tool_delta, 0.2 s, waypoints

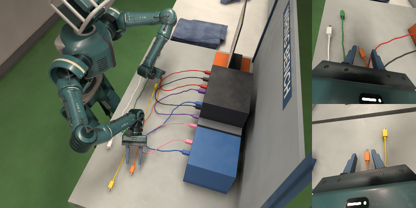R -72 1109 597, -4 62 -79, -100 1 5, 44. L 53 1105 1196, 42 61 67, 85 0 -53, 44. Base. Camera 1166, 2 76 65, 100 -3 0

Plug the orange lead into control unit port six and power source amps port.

R499500503 L498500502502500499500 B500500500
